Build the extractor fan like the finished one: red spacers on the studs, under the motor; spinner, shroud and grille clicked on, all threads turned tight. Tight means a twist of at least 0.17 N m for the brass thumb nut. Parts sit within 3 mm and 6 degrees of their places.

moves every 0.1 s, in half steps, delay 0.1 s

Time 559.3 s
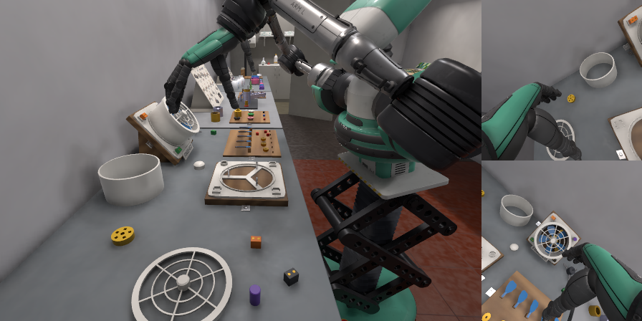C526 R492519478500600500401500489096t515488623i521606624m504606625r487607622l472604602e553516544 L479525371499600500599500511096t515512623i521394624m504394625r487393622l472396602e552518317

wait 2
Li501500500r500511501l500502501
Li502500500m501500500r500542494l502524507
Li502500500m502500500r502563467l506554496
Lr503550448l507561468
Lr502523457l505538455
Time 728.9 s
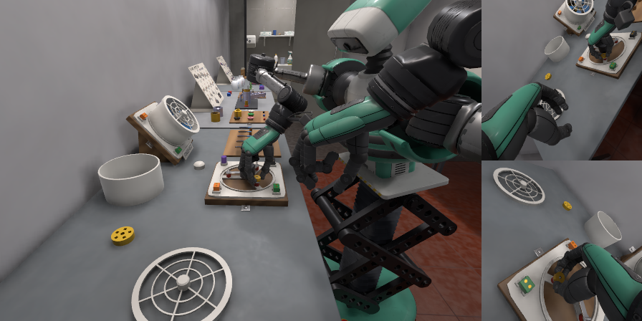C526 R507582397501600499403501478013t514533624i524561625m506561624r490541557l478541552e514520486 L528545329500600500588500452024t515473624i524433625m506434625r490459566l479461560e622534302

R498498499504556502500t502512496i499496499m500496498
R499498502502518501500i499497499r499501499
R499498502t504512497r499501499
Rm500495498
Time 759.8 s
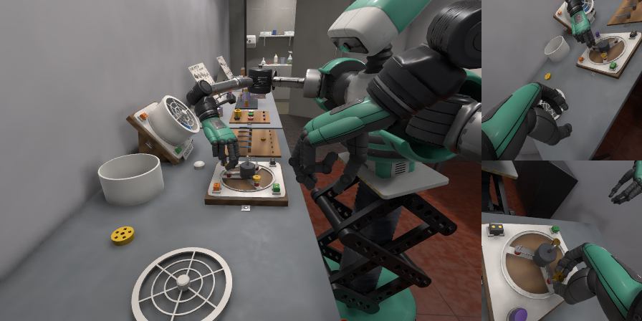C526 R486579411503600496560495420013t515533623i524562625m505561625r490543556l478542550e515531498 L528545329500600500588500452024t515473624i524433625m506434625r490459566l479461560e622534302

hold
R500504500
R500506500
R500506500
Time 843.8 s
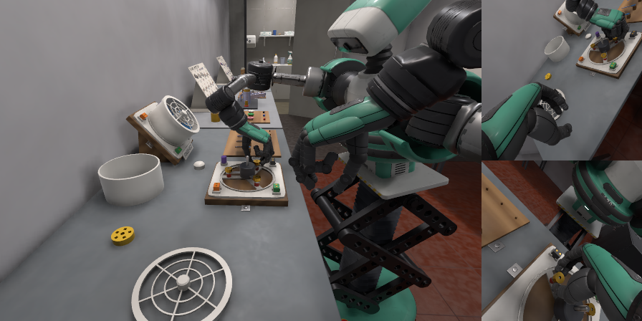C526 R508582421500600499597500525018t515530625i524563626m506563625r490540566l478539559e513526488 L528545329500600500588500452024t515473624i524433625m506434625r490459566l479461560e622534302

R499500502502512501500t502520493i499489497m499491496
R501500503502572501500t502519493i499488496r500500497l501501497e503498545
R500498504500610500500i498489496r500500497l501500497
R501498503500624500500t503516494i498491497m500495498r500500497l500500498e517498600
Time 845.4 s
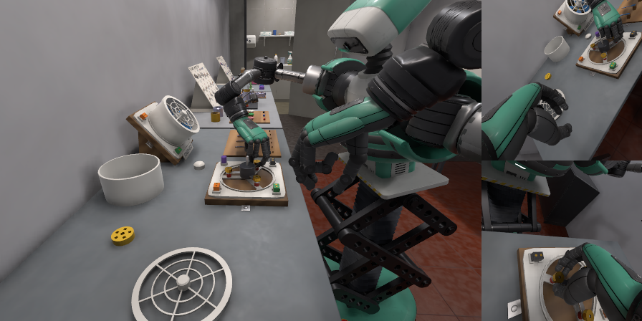C526 R508582422500600500580501440020t513530624i524565625m506564624r491540561l479540555e519525509 L528545329500600500588500452024t515473624i524433625m506434625r490459566l479461560e622534302

R503500499500374500500t502503500i500496500m501497501r499501505l500499504e477500393
R503500499502374501500t502507499i499496499m500499500r499501503
R500500500502400501500t501501501i500498500m500500501r500501503e494494426
R500500500502448501500t500505499i500498499m500498499r500500501
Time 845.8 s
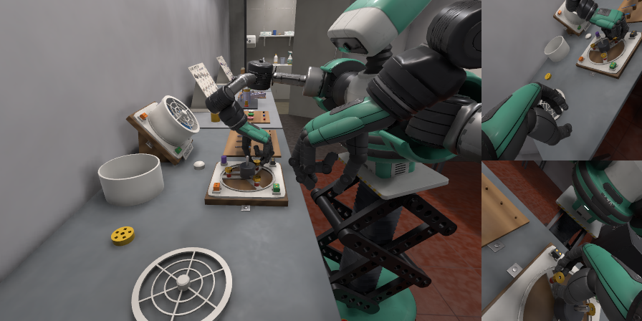C526 R508582421500600499597500525017t515531624i524563625m506563625r490540565l479539559e513526488 L528545329500600500588500452024t515473624i524433625m506434625r490459566l479461560e622534302

R501500503502512501500t500515495i499492498m500493497r500500498l500501498
R501500503502572501500t501525490i498487496m500488495r500500497l501500497e503498545
R499498502501610498500i498488496r500500497l501501497
R499498502501624498500t503524491i498488496r500500497l501501498e518496598
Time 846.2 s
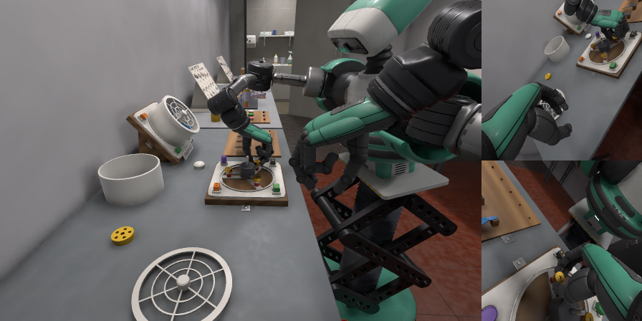C526 R508582421500600500597500525014t514533624i524561625m506561624r490540564l479539557e513525487 L528545329500600500588500452024t515473624i524433625m506434625r490459566l479461560e622534302

R501498503500626500500t504522492r500500497l501501498
R502496501500626500500t504520493i498489497m499491497r500500497l500500498e539484611
R500498500498628499500t504518494i498491497m499492497r500500497l500500498
R500498500498628499500t503515495i499493498m499494498l500500498e553468593
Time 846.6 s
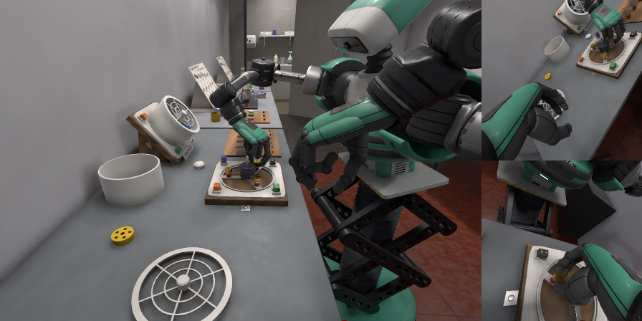C526 R508582422500600501581501442013t514533624i524561625m507561624r490540560l479540555e518524508 L528545329500600500588500452024t515473624i524433625m506434625r490459566l479461560e622534302

R500496500498600499500t503512496i499494498m500496498r500501497l500501498
R501496498496550498500t502510497i499495498m500497499
R501498498498514499500t502509498l500501499
Ri499496499r499501499l500501499
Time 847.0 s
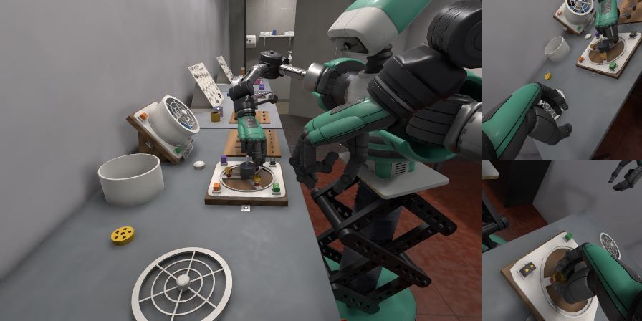C526 R508582422500600500527500404014t515532624i524561625m506561625r490541557l479541552e527519521 L528545329500600500588500452024t515473624i524433625m506434625r490459566l479461560e622534302

Rt502512497i499495499
Rt501506498i500497499m500498499r500501500
Rt500500499i500500499m500499500r501499500l500499501
Rt500499500i500501500m500501500
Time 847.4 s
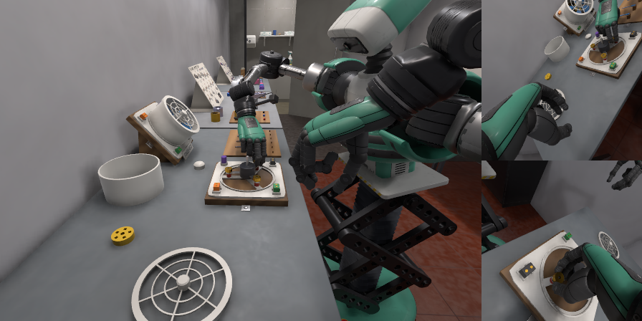C526 R508582422500600500526500404015t515531624i524562625m506561625r490542556l478542551e527519521 L528545329500600500588500452024t515473624i524433625m506434625r490459566l479461560e622534302

Rt500499500i500502500m500502500
R500498500t500498500i500503500m500503500
Ri500502500m500503500
hold
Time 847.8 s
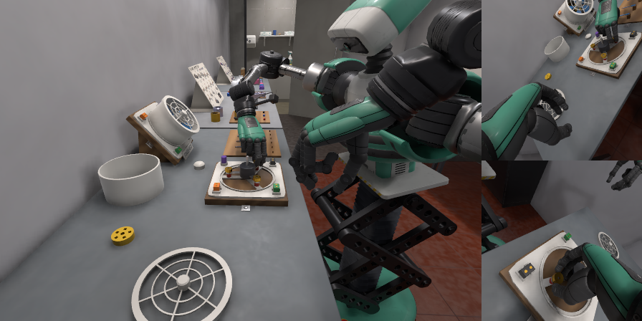C526 R508582421500600500526499404020t515529624i524564625m506564625r491541557l478541552e527519521 L528545329500600500588500452024t515473624i524433625m506434625r490459566l479461560e622534302

Rt500499500r499500503l501500502
R500502500500474500500i500501500m500501500r500499504l501498503
R500502500502426501500r500500507l501499505e466528456
R498502499500390500500r500500505l500500503e453528425
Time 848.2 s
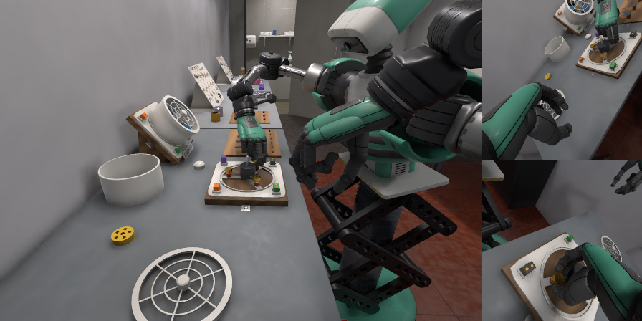C526 R508582422500600500539500408023t515528624i524565625m506565625r491540560l479539554e526520520 L528545329500600500588500452024t515473624i524433625m506434625r490459566l479461560e622534302

R499500497500376500500l500500503
R502500496500374500500r499500502l500500503e459514395
R503502497502374501500r500500502
R503498499500374500500t500505500i500496500m500496500r500500502l500500502e477502393
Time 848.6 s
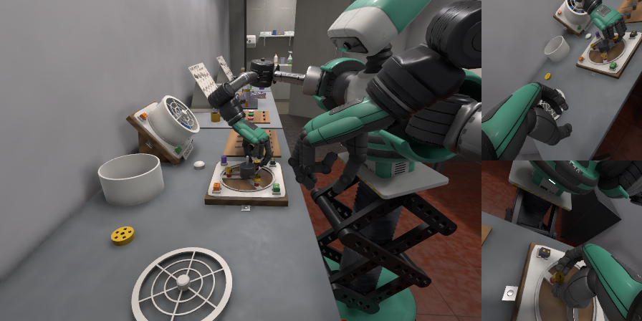C526 R508582421500600500595500470023t515527624i524566625m506566625r490540565l479539558e517525503 L528545329500600500588500452024t515473624i524433625m506434625r490459566l479461560e622534302

R500500500502374501500l500500501
R500500500502402501500t500502500i500498500m500499500e495492429
R500500500502450501500t501506498i499499499m500499499r500500499l500500499
R499500502502512501500t502515495i499493498m499494497r500500497l500500497
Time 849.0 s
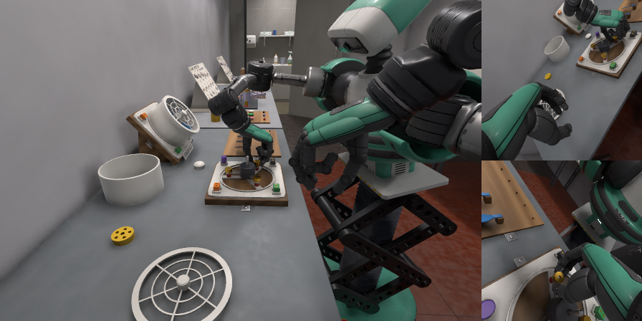C526 R508582421501600500590499544018t515531624i524563625m506563625r490540566l479539560e513526484 L528545329500600500588500452024t515473624i524433625m506434625r490459566l479461560e622534302

R498500504502572501500t503525490i498488496m499489495l501500497e503502546
R500498504500610500500t503524490i498488496r500500497
R501498503500624500500t504524490i498487495m500490496r500500497l501501498e518496603
R501496503501628498500t505524491r500500497l501500498
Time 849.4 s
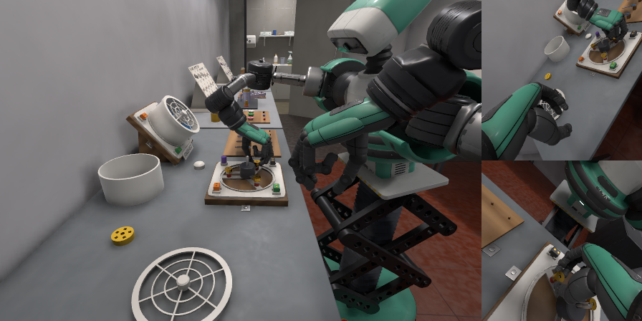C526 R508582421500600500600500494012t513534623i523562625m506560624r490540563l479539557e514526492 L528546329500600500588500452024t515473624i524433625m506434625r490459566l479461560e622534302

R502496501501628498500r500500497l500500498e538484608
R502498501498628499500t503512496i499494498m500495498r500500499
R502498501498628499500t500500499i499500500m499500500r500500502l500500501e555468598
R500498500498600499500t500500499i500502501m500501500r500500502
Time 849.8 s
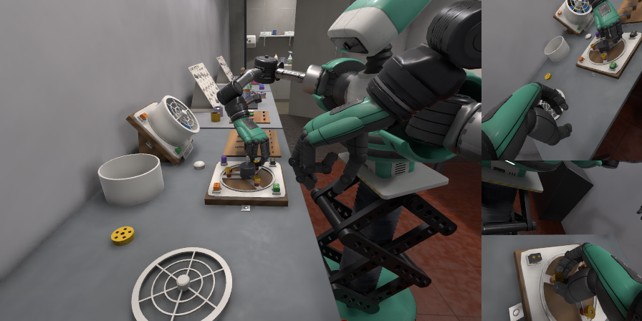C526 R508582422499600501557501418013t513533623i524562625m506560624r491540560l479540554e521523513 L528545329500600500588500452024t515473624i524433625m506434625r490459566l479461560e622534302

R501496498498552499500t500499500i500502500m500502500
R499498497498488499500i500502500
R500500500500428500500i500501500e469526459
R500500500500390500500
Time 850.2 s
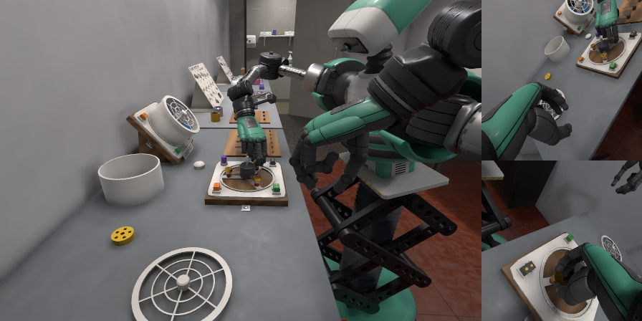C526 R508582421500600500539500408018t513530624i523564625m506562624r491540562l479540556e526520520 L528545329500600500588500452024t515473624i524433625m506434625r490459566l479461560e622534302

R501500498500376500500i500499500e451526404
R501500498500374500500e457516394
R503500499500374500500e468504389
R503500499500374500500t502498501m500502501r499500504l500499504
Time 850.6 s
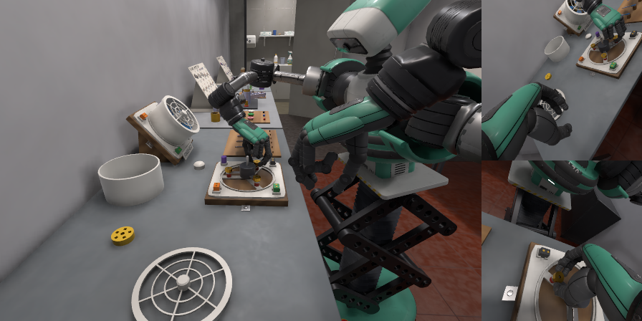C526 R508582421500600500595500469017t513531623i523564625m506563624r491540562l479540556e517525503 L528545329500600500588500452024t515473624i524433625m506434625r490459566l479461560e622534302

R501500498502372501500t503508498i500496499m500498499r499500503l500500503e487496400
R500502500502400501500t503519494i499491497m500492497r500501499l500501500
R500498500502448501500t503527489i498488496m499488495r500500497l501500497
R501498503502512501500t502525490r500500497l501500497
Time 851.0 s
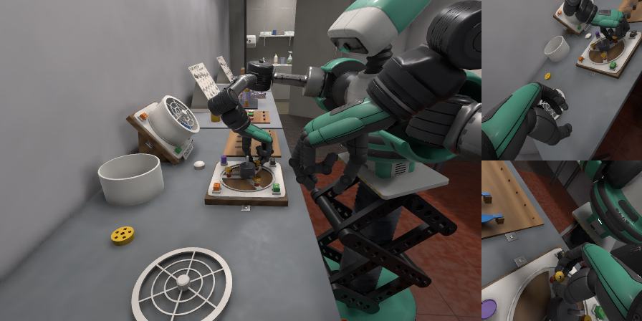C526 R508582421501600499590500544014t516533623i523562625m506561624r490540563l479540557e513526484 L528546329500600500588500452024t515473624i524433625m506434625r490459566l479461560e622534302

R501498503502572501500t502521492m500492497r500500497l500500498e503498545
R501498503500610500500t501517494i499491497m500494498l500500498
R501498503500624500500t502520493i499490497m500493498r500500497l500501498e517496600
R502498501501626498500t502523491i499488496m500491496r500501497l500501498
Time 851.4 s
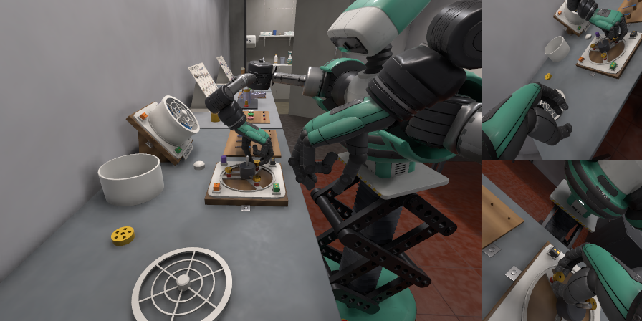C526 R508582421500600500600500493013t515533623i523562625m506561624r490540560l479540554e514526492 L528545329500600500588500452024t515473624i524433625m506434625r490459566l479461560e622534302

R502498501499626497500t503524490l500501498e538486608
R502498501498626499500t502513496i499494498m500495498r500500499l500500499
R502498501500628500500t500499500i499500500m499500500r500499502l500499501e553468593
R501498498498600499500i499501500m499501500
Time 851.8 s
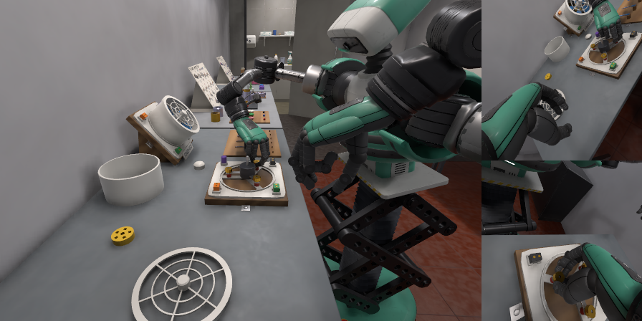C526 R508582422500600501557501418014t515533623i524562625m506561624r490541558l478541552e521523513 L528545329500600500588500452024t515473624i524433625m506434625r490459566l479461560e622534302

R499496497496552498500t500499500i500502500m500502500
R499498497498488499500t501500500i500502500e496502494
R500500500499428502500m500501500
R501500498499388502500i500499500e453530425
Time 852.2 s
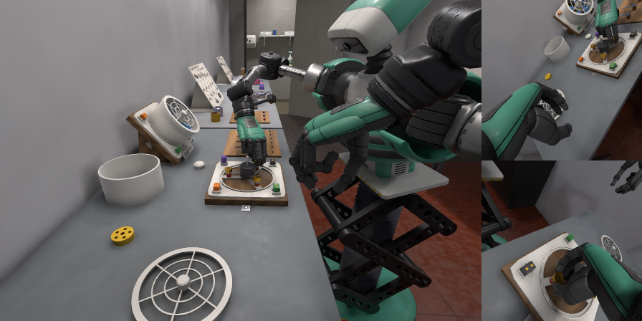C526 R508582422500600500538500408019t515530624i523564625m506563624r490540560l478540554e526520520 L528545329500600500588500452024t515473624i524433625m506434625r490459566l479461560e622534302

R501502498500376500500t500501499i500499500
R501500498500374500500e456516391
R501500498500374500500
R501500498502372501500t500497501i500497501m501498501r500500506l501499506e478500391
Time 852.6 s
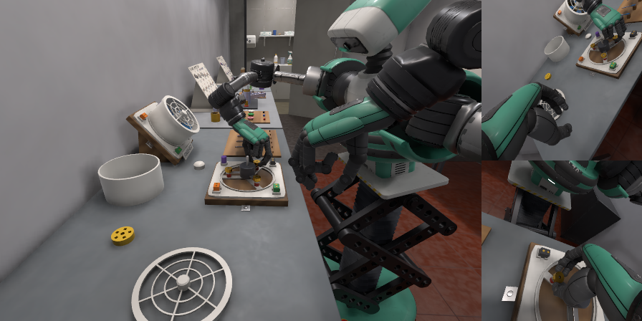C526 R508582421500600499595500469018t515530623i523564625m505563624r490540560l478540554e517526503 L528545329500600500588500452024t515473624i524433625m506434625r490459566l479461560e622534302

R502500501502374501500t501507499i500497500m501498500r500501505l501500505
R500500500502400501500t502518495i499492497m500493497r500501501l500500501e495492429
R500500500502448501500t503526490i498489495m499490495r500500497l500500497
R499500502502510501500t501524491r500500497l501500497
